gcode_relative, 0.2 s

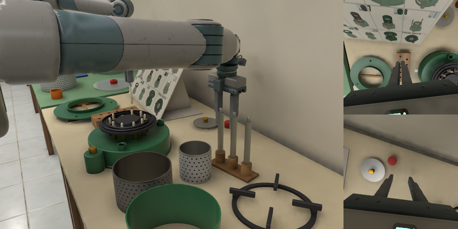R 776 -43 846, 0 0 -100, 0 -100 0, 54. L 616 320 962, 0 0 -100, 0 -100 0, 7. Base. Camera 58 -743 1274, 54 76 -37, 81 -59 -5

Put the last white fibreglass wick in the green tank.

T2 G91 G1 X-15.3 Y-20.9 Z14.9 A0.0 B0.0 C0.0 S0.0
